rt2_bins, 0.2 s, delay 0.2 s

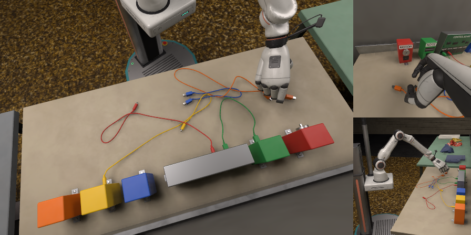R 795 127 877, 40 28 -87, 56 -83 0, 15, tips 24 41 155, 24 92 157, 9 62 106, -14 57 94, -30 56 84. Base. Camera 815 -380 1510, -29 16 -94, 60 80 -4

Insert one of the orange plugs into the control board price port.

0 128 128 128 128 128 128 227 128 128 128 128 128 128 128 128 128 128 128 128 128 128 128 128 128 128
